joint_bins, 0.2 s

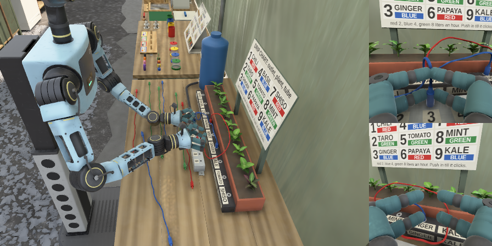R joints 13 32 -49 98 108 32 15, 575 -110 159, 97 25 0, 25 -97 0, 17, tips 19 -16 109, 19 17 109, -19 16 109, -19 -17 109. L joints 7 15 -44 76 76 39 36, 568 99 80, 99 -10 5, -10 -99 1, 0, tips 19 5 108, 19 -6 108, -19 -11 108, -19 11 109. Torso joints 789. Base. Camera 376 -958 926, 9 77 -63, 100 -9 3

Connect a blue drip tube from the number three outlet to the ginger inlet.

128 128 128 128 128 128 128 39 128 128 128 128 128 128 128 128 128 128 128 128 128 128 128 128 128 128 128 1 128 128 128 128 128 128 128 128 128 128 128 128 128 128 128 128
